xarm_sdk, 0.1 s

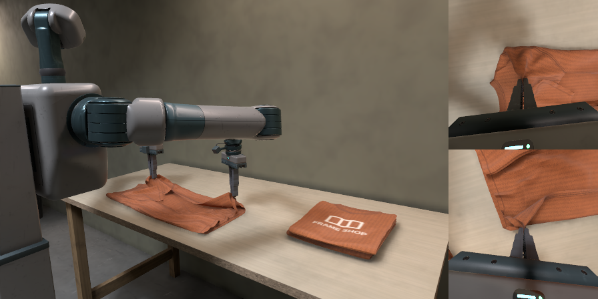R 657 -155 68, 0 0 -100, 39 92 0, 3. L 625 329 74, 0 0 -100, 0 -100 0, 4. Base. Camera -355 -938 503, 76 62 -19, 63 -78 -3
right.set_servo_cartesian([657.2, -155.4, 68.0, 179.9, 0.2, 157.0])
right.set_gripper_position(20)
left.set_servo_cartesian([624.9, 329.4, 73.8, 179.9, 0.2, -0.3])
left.set_gripper_position(25)
base.move(0.0, 0.0, 0.0)

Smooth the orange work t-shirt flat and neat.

right.set_servo_cartesian([654.8, -160.1, 71.1, 179.9, 0.1, 152.0])
right.set_gripper_position(33)
left.set_servo_cartesian([627.6, 329.2, 79.5, 180.1, 2.8, -0.3])
left.set_gripper_position(34)
base.move(0.0, -0.1, 0.0)
